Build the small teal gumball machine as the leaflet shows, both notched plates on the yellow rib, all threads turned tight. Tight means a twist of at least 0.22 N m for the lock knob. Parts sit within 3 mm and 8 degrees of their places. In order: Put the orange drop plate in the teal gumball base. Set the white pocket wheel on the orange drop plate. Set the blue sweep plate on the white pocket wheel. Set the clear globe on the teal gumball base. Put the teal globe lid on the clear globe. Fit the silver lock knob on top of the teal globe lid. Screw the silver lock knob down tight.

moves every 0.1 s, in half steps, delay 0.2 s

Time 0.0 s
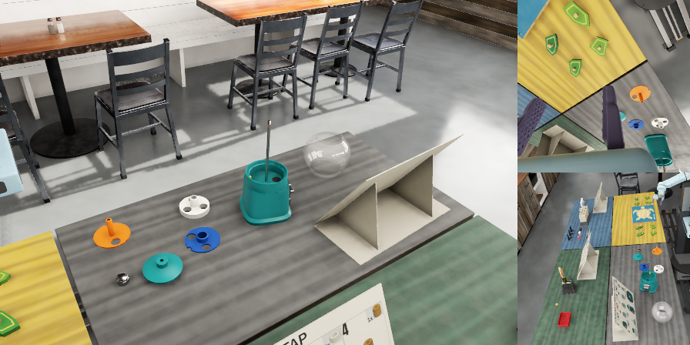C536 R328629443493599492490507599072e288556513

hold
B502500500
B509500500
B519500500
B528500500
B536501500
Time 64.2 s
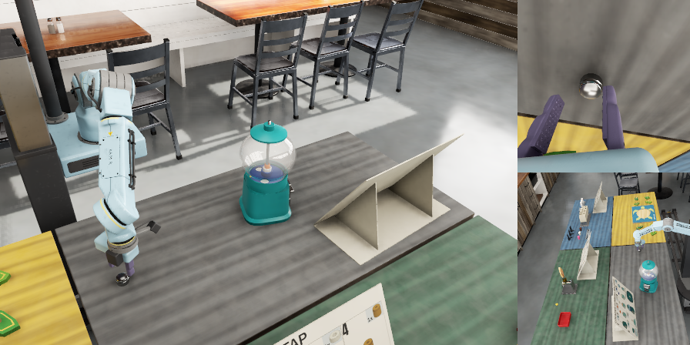C536 R427712431500600500589500454049e412620501

R494514499
R498508498
hold
R500500498
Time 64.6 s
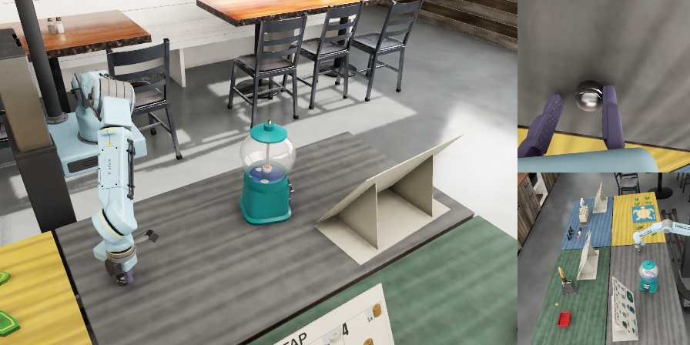C536 R425717430500600500589500454049e411624499

R500500500500500500460
R500500500500500500460
R500500500500500500460
R500500500500500500464
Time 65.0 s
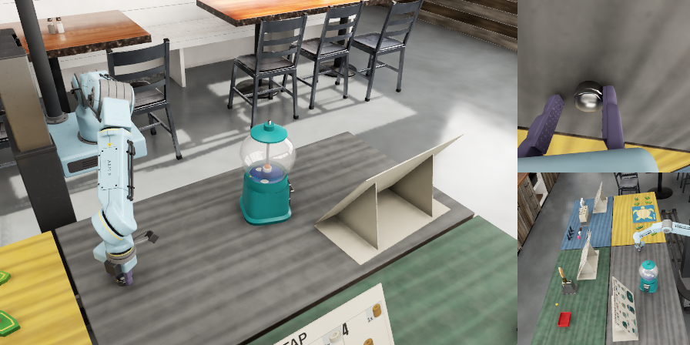C536 R425718430500600500589500454047e411625499

hold
hold
hold
hold
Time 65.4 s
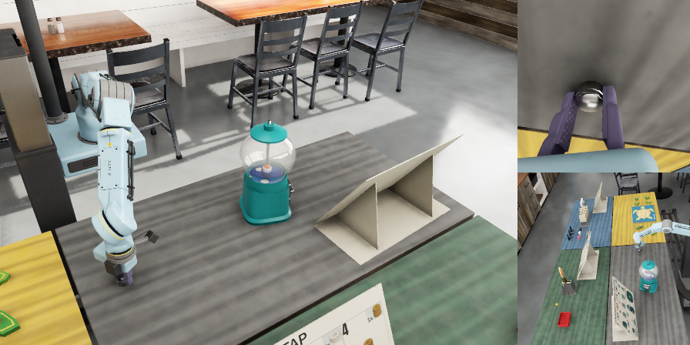C536 R425718430500600500589500454029e411625499

R504488504500494500500
R511474511500488500500
R523452522500480500500
R532436531500472500500
R543428541500466500500e523442542
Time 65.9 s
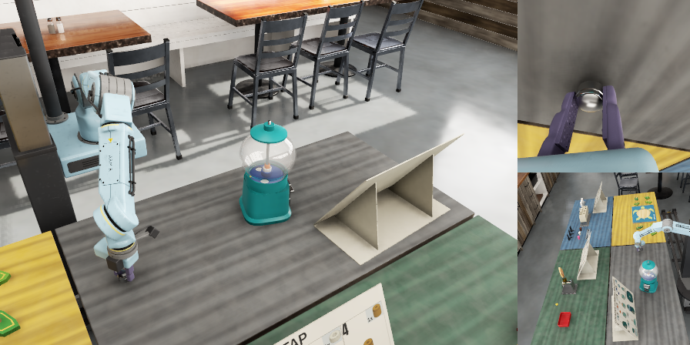C536 R427714432500600500592499460029e412622500

R552428551502464500500e528444549
R559432556502464502500e524446550
R559432556500464502500
R561432558500464500500
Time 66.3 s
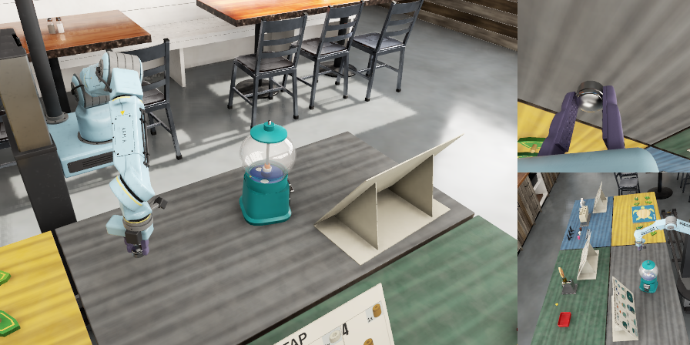C536 R437699441501600500599499484029e416610509

R561434558500464500500
R559434558500462500500
R559434558500462500500
R561432558502464500500
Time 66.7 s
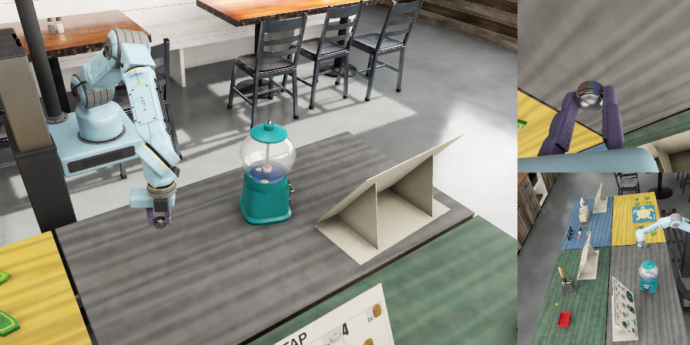C536 R450684454500600500599500512029e420599520

R563432557502464500500
R561434556500464500500
R561434558500464500500
R561434558500464500500
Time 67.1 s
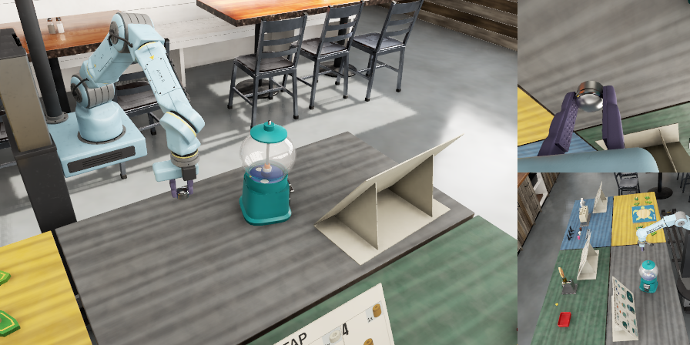C536 R463669466500600500592500539029e421591529

R561432558500462500500
R559434558500464500500
R561434558500464500500
R563436559502464500500
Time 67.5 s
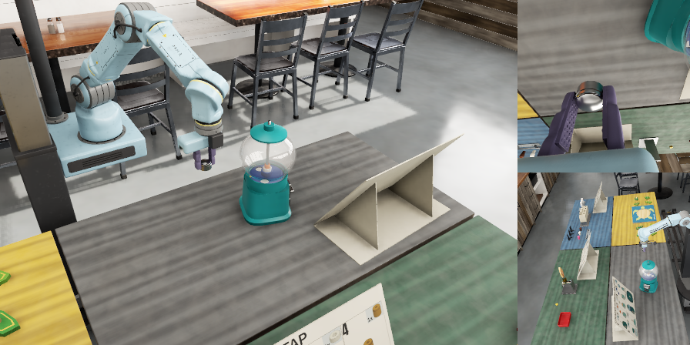C536 R477655479500600500578500563029e423586537

R563442557502464500500
R565450559500462500500
R567458563500462500500e527520511
R572470564500464500500
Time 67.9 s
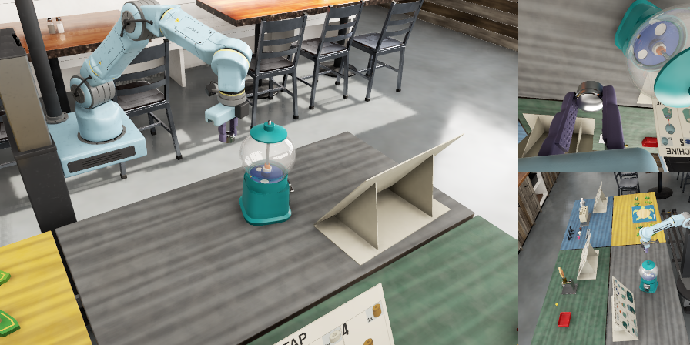C536 R488642490500600500561500579029e426586542

R571480560500466500500
R567488559500468500500
R558496550500474500500
R542500534500482500500
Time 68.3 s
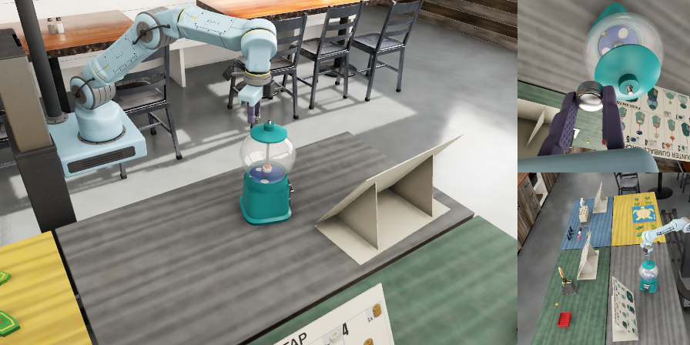C536 R506635505500600500534500594029e434592545

R527502521502488500500
R511500511
R502500502
hold
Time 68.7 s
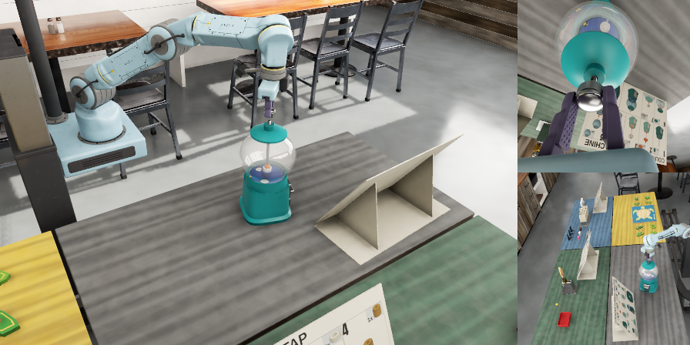C536 R513635512500600500522500598029e442600547

hold
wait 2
R498506500500488500500
R496514500500476500500
R496520500498474500500
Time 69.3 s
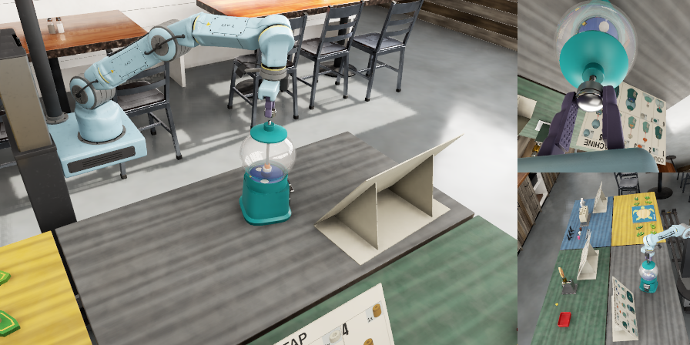C536 R514635512500600500522500598029e442601547

R498522500498478498500
R498520500500488498500
R498514498
R502510500
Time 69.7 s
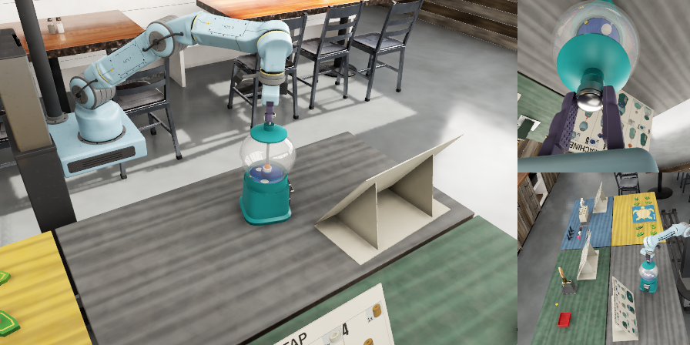C536 R513639512500600500504500600029e440598548

hold
hold
R504502502500524500500
R508502501500550500500
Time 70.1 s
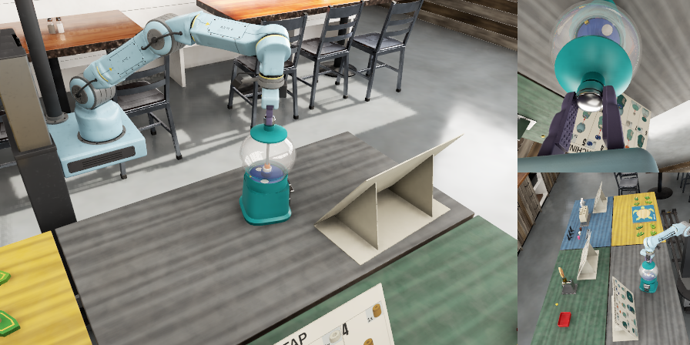C536 R513640512501600500503500600029e440597548

R510502499500574500500
R512502497500588500500
R511502495500594500500
R509502493500596500500
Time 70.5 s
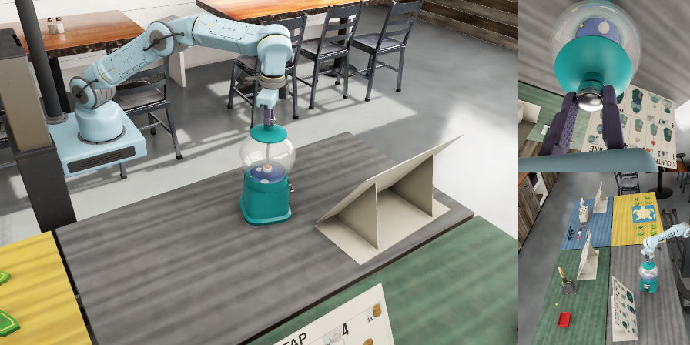C536 R514640512501600500536500593029e442599548

R507502491500594500500
R505502489500596500500
R503502490500596500500e520528500
R501502490500598500500e521526506
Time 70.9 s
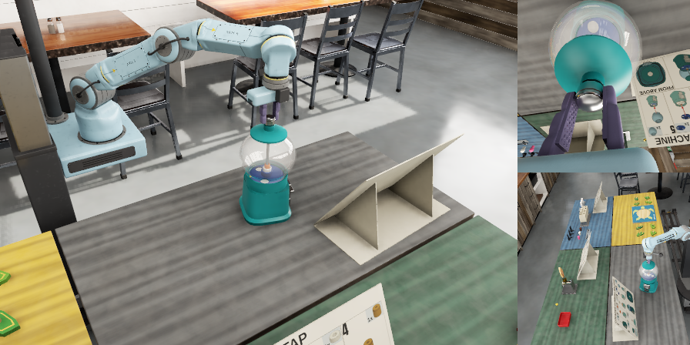C536 R516640510500600500583500555029e445604548

R499502488500598500500e512518501
R497502488500600500500
R493502489500602500500
R491502491500606500500
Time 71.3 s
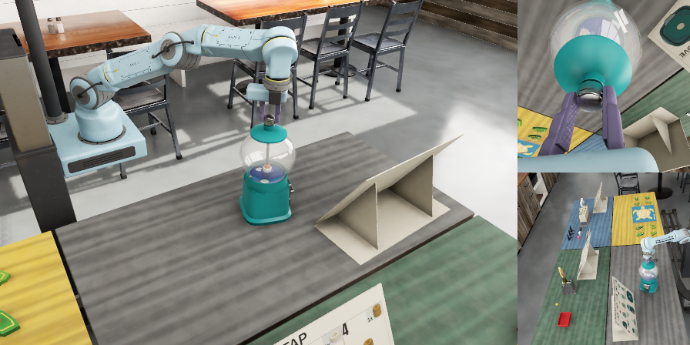C536 R517640507500600500597500477029e448609548

R489502493500610500500
R487502493500610500500
R486502498500610500500
R484502500500612500500
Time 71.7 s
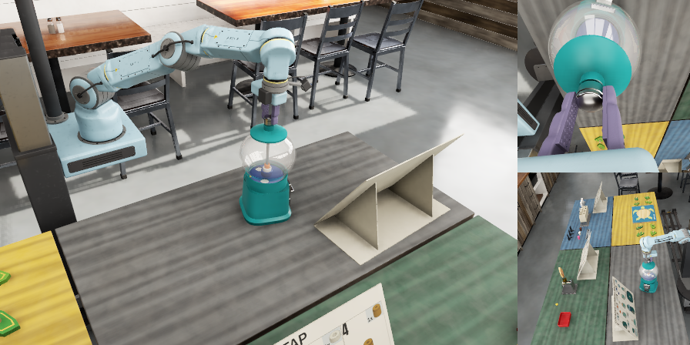C536 R515640505500600500553500415029e448609548

R484502504500612500500
R487502506500610500500
R487502510500608500500
R487502513500608500500
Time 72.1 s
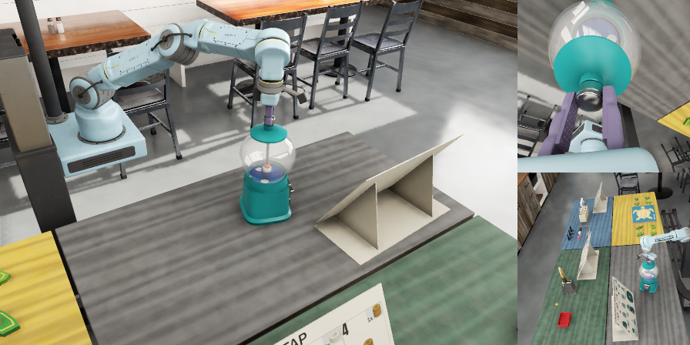C536 R512641505501600500472500404029e447605552

R492502515500608500500
R494502515500606500500
R496502517500604500500
R500502516500604500500
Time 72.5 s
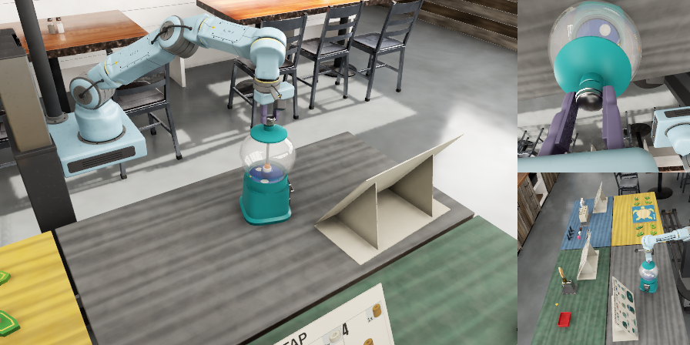C536 R510641506501600500411501454029e447601557

R502502516500602500500
R504502516500600500500
R506502515500598500500e512512519
R510502513500598500500
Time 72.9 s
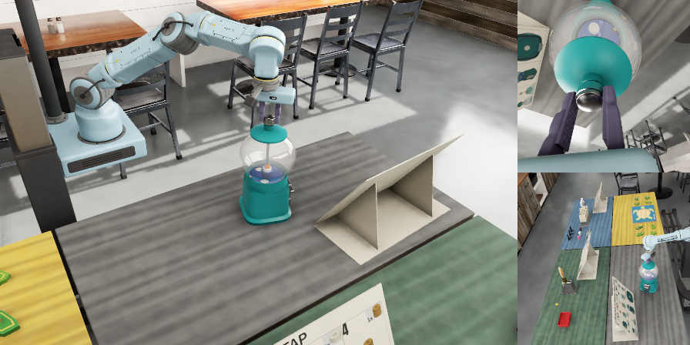C536 R509641508501600500402501520029e447600561

R511502511500594500500
R511502509500590500500
R511502507500576500500
R509502505500556500512
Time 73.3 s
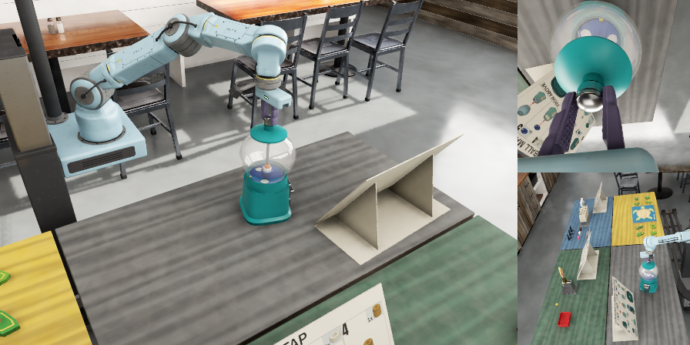C536 R511641511500600500448500585029e449603563

R504502504500530500500
hold
hold
hold
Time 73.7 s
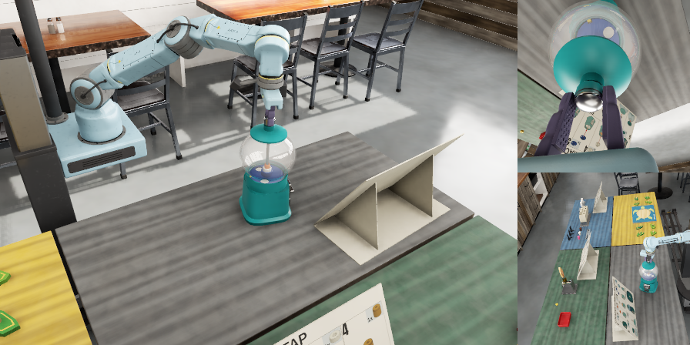C536 R512641512500600500488500599037e450604562

hold
R496500502500476500500
R492498503500452500500
R490498501500432500500
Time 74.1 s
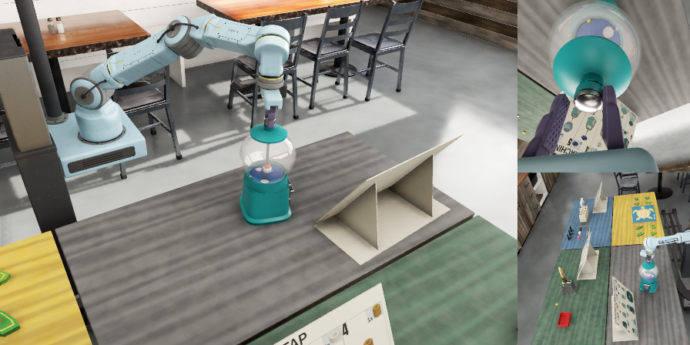C536 R512641512500600500488500599041e450604562

R489500495500416500500
R489500491500410500500
R489500489500408500500e482478486
R490500487500406500500e477474474
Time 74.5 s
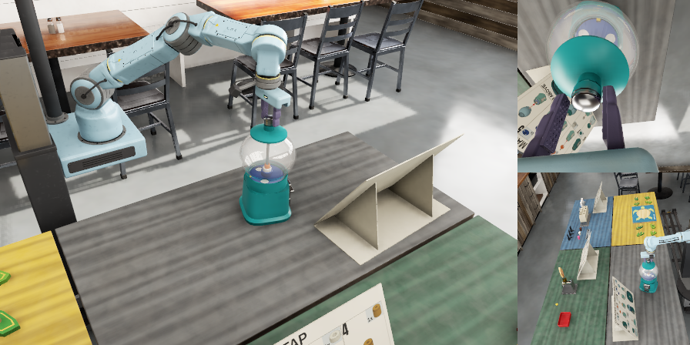C536 R510641512500600500443500582041e449602564

R494498485500402500500e483484476
R498500486500402500500e494498481
R500500484500400500500
R502500484500398500500
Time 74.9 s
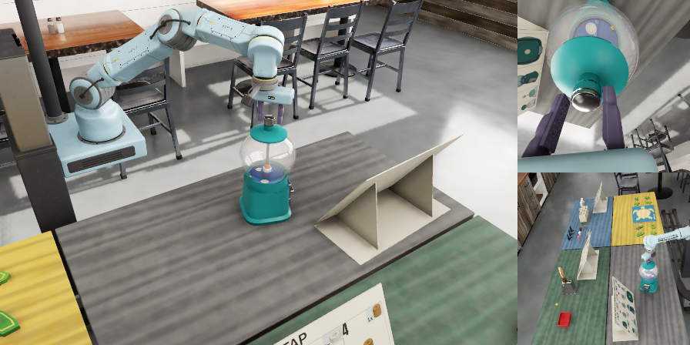C536 R508641509500600500403500525041e446598560

R506500483500396500500
R509502487502394500500
R511500489502392500500
R515500490500388500500
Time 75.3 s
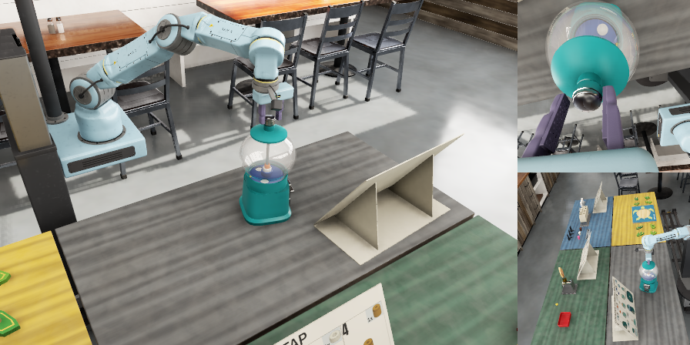C536 R509641505500600500418500442041e445600556

R517500494500388500500
R518502496500386500500
R516500500500386500500
R517500506500386500500
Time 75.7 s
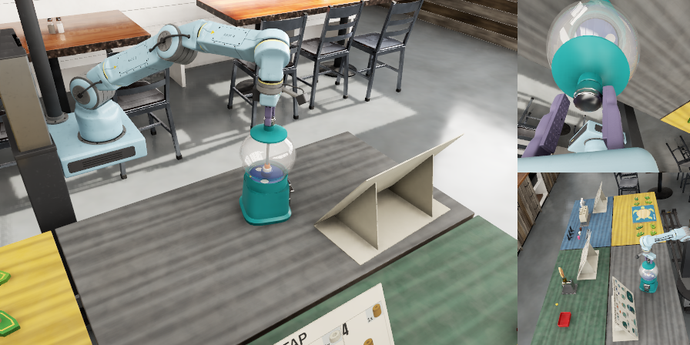C536 R513641504501600500489500401041e446605550

R515502508500390500500
R513500511500392500500
R510500513500394502500
R508502513500400500500
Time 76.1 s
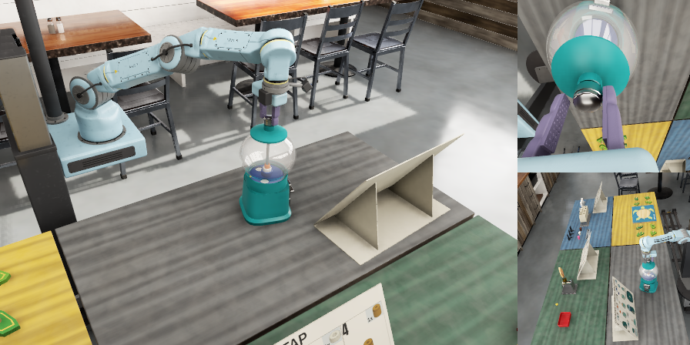C536 R516641505501600500567499426041e448611545

R504502514500406500500
R500498516500410500500
R500500514500412500500
R498500514500412500500e491474513
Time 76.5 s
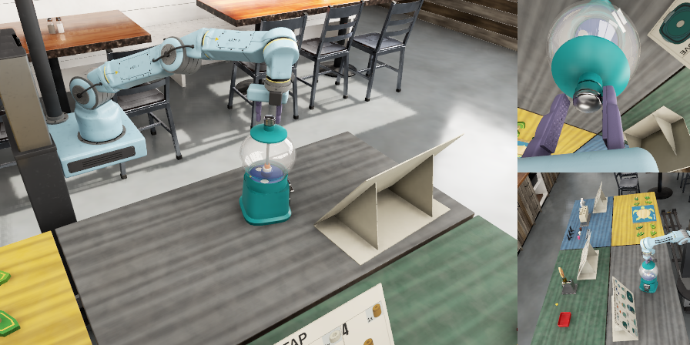C536 R517641507501600500598499483041e449612546

R495498513500412500500
R493498511500412500500
R491500511498412500500e483468510
R489500509498412500500e479466506
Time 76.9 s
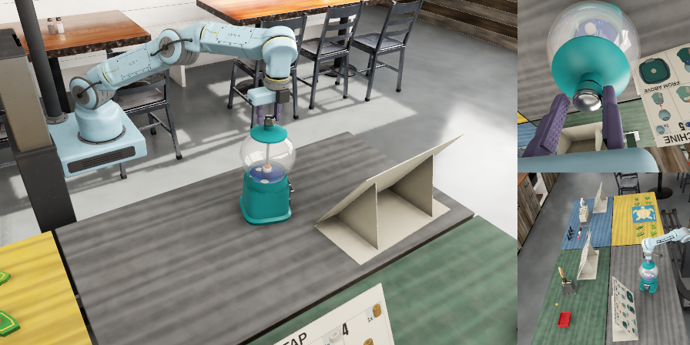C536 R516641511500600501584499555041e447606549

R486498504500416500500
R490500501500428500500
R492502497500448500460
R496500496500476500500
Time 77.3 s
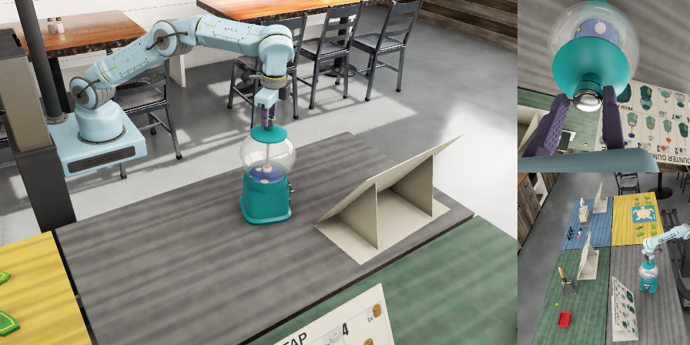C536 R514641512500600500535500594041e443600551

hold
hold
hold
hold
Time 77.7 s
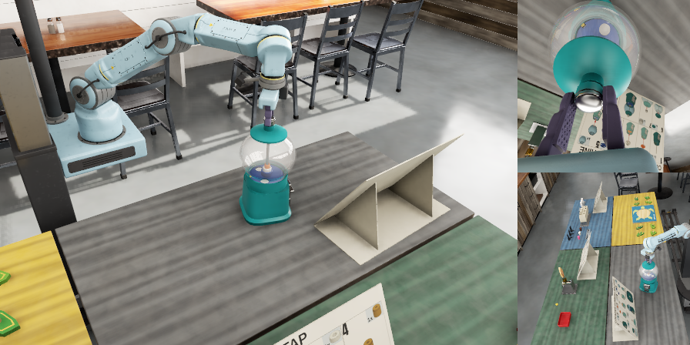C536 R513641512500600500518500598031e442599550

R500498498500508500500
R504498498500530500500
R506498497500554500500
R508498495500576500500
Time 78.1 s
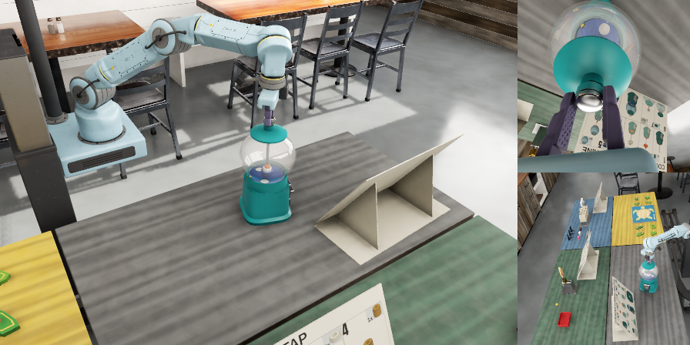C536 R514641512500600500523500597031e442599550

R509498493500590500500
R507498491500594500500
R505498489498596500500e516524502
R503498488498596500500e516524502
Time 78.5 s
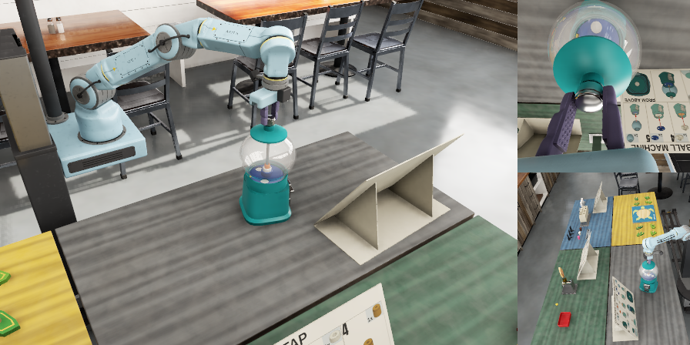C536 R515641511500600501567499574031e445603550

R501498488500594500500e511522495
R499498488500594500500e507518489
R497498488500596500500e503512488
R495498489500598500500e501508490
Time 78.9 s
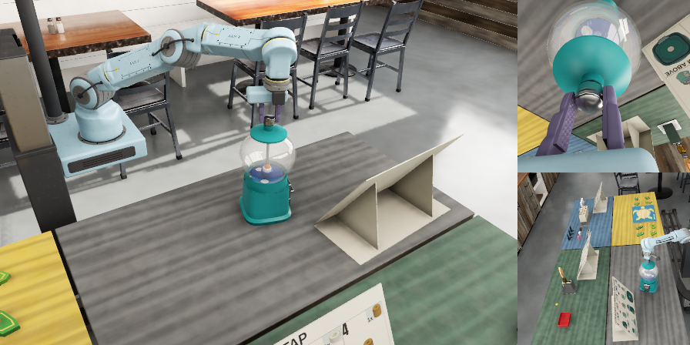C536 R517641508501600500600499504031e448607549

R491498489500600500500e502500496
R489498489500604500500e498494500
R487498493500606500500e498486504
R485498494500608500500e497482510
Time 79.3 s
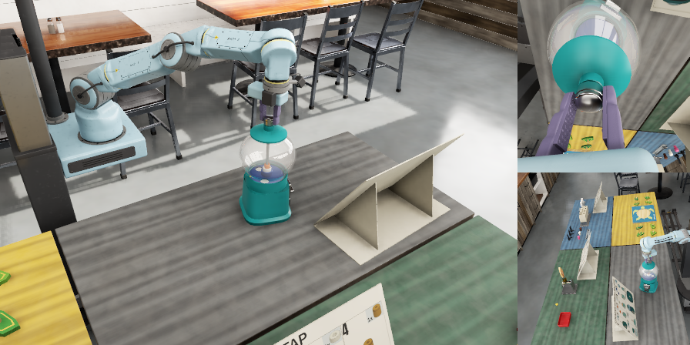C536 R516641506501600500577499436031e448610548

R486498498500610500500e496480515
R484498500500614500500
R484498504500614500500
R485498508500610500500
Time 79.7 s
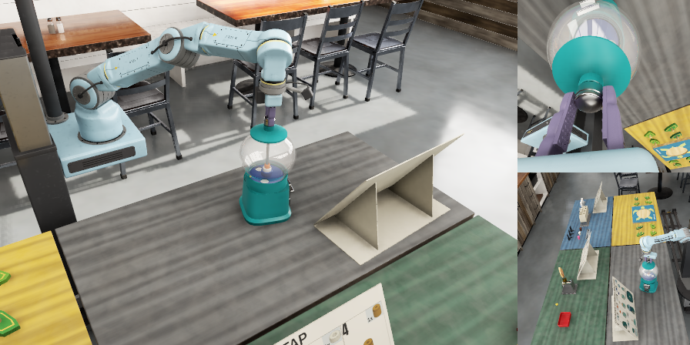C536 R513641504501600500506500400031e447607549

R487498510500608500500
R489498513500610500500
R492498515500610500500
R494498515500606500500
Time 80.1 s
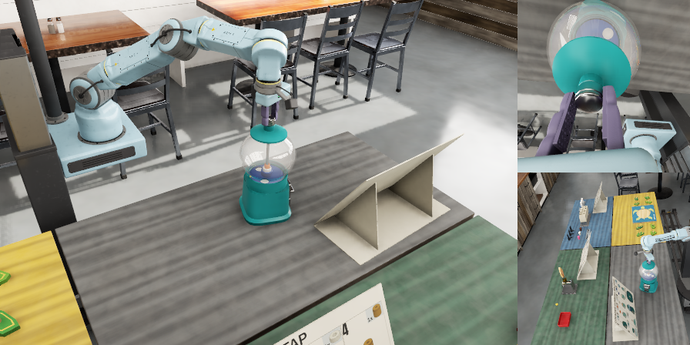C536 R511641505500600500438500421031e447603554

R498498516500606500500
R500498516500604500500
R504498516500600500500
R506498513500598500500e508508519
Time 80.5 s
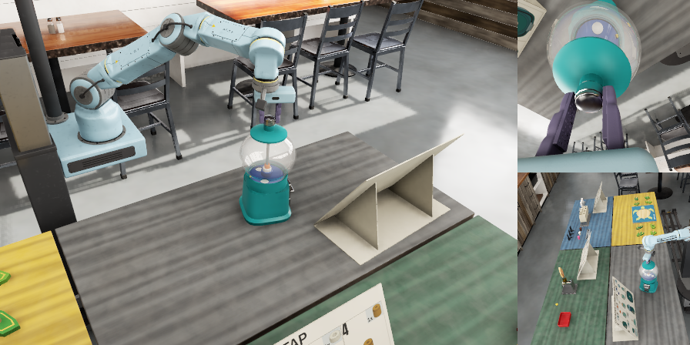C536 R509641508500600500400500500031e447601559

R508498513500598498500e514510519
R509498511500596500500
R511498509500596500500
R511498507500592498500
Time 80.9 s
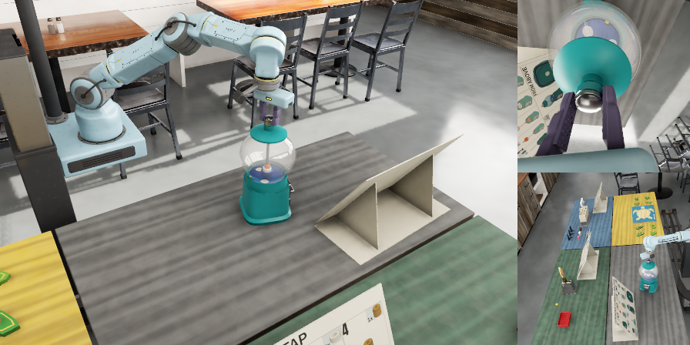C536 R510641510500600500425500567031e449601563

R511498505500580500500
R508498503500564500510
R506498501498538500500
R504500500500514500500
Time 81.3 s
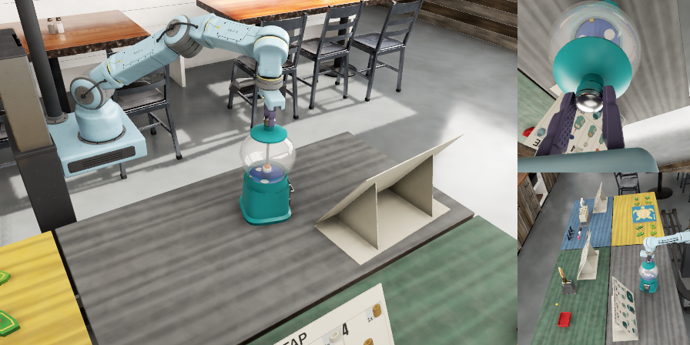C536 R512641512500600501480499598031e450603563

R502500500500504500500
R500500498
hold
hold
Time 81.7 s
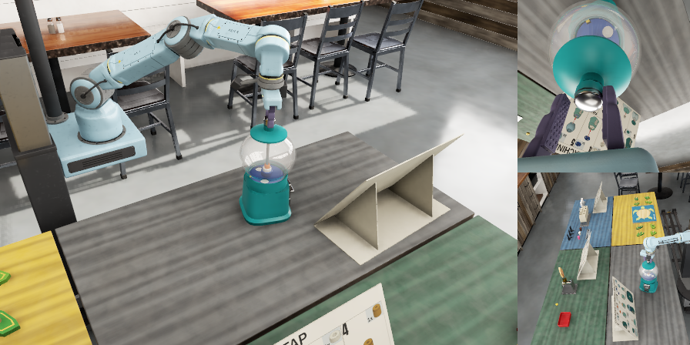C536 R512641512500600500491500600041e450604562

R496500502500476500500
R490502503500450500500
R488500501500430500500
R490500497500418500500
R489500491500408500500
